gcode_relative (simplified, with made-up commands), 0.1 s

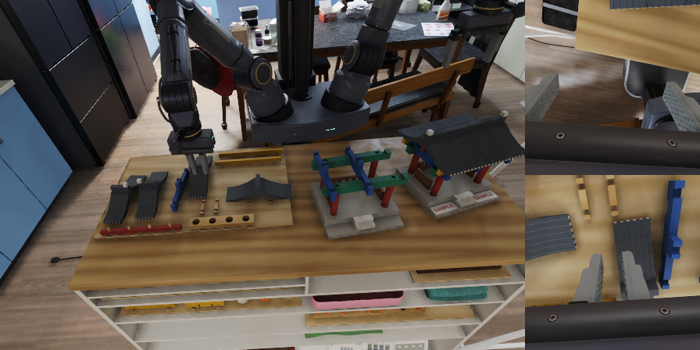R 421 -403 111, 0 0 -100, -16 -99 0, 20. L 340 371 287, 0 0 -100, 0 -100 0, 110. Base. Camera 1066 -274 650, -73 5 -68, 14 99 -8

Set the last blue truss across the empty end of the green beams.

T1 G91 G1 X-6.6 Y-18.7 Z-5.6 A0.1 B0.0 C-0.5 S19.6
